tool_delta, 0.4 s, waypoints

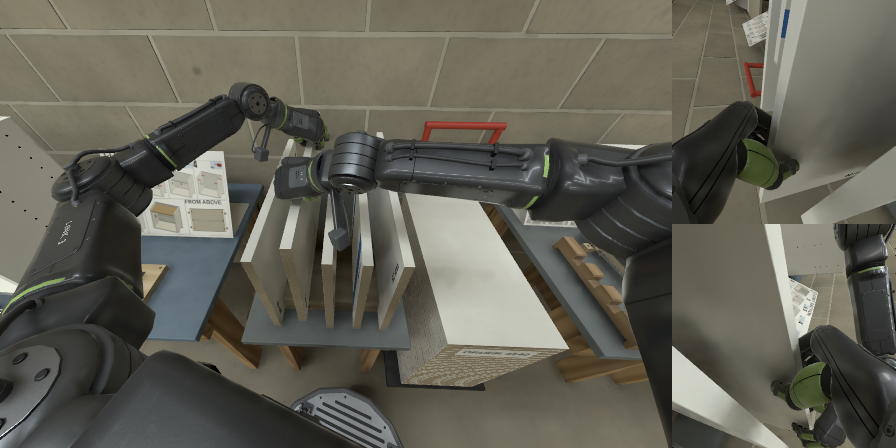R -73 310 388, 3 72 69, -100 0 4, 13, tips 16 35 124, 21 63 126, 4 64 125, -12 63 122, -27 60 110. L -66 310 617, 4 73 68, -100 0 5, 13, tips 16 -30 124, 23 -58 125, 4 -59 125, -12 -58 122, -28 -55 109. Base. Head 21 46. Camera 630, 0 72 69, 100 0 0

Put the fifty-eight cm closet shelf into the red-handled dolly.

R475500471500499501487t503531485i499480492m500493497r500495498l500500500 L475499472500500499487t503467486i498517493m500509496r501507497l500499500 B500500500
